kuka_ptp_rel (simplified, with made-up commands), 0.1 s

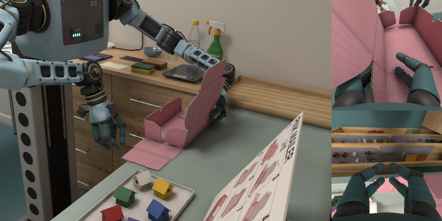R joints 68 61 -104 139 36 -71 -3, 353 -152 822, 37 10 -92, -6 99 8, 10, tips 19 -13 131, 19 13 131, -19 13 131, -19 -12 131. L joints 39 46 -50 70 122 -68 -11, 512 166 834, 4 -87 -49, -99 3 -14, 37, tips 19 27 131, 19 -27 131, -19 -27 131, -19 27 131. Torso joints 682. Base. Camera 903 -867 1313, -44 81 -39, 87 49 5

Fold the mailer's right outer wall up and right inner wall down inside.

R: PTP_REL {A1 -3.87, A2 -2.24, A3 -2.72, A4 -0.48, A5 -12.47, A6 -2.26, A7 5.15}
R: GRIP(8.9)
L: PTP_REL {A1 -0.83, A2 0.57, A3 0.48, A4 1.24, A5 0.06, A6 1.04, A7 -0.97}
L: GRIP(22.6)
